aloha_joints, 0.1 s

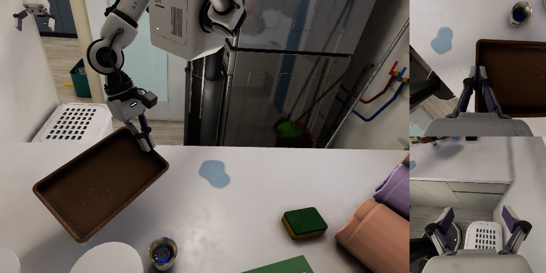R joints 156 41 120 45 -21 64, 546 -273 1182, 48 64 -60, 79 -62 -2, 96. L joints 131 11 88 -39 -53 -70, 582 410 1075, -12 39 -91, 99 4 -11, 3. Torso joints 759. Camera 857 804 1475, -62 -49 -62, -66 75 8
[2.279, 0.188, 1.538, -0.689, -0.930, -1.217, 0.03, 2.729, 0.713, 2.090, 0.780, -0.363, 1.110, 1.00, 0.759]

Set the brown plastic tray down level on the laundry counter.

[2.240, 0.076, 1.620, -0.874, -0.776, -1.061, 0.00, 2.730, 0.715, 2.090, 0.778, -0.364, 1.110, 1.00, 0.759]
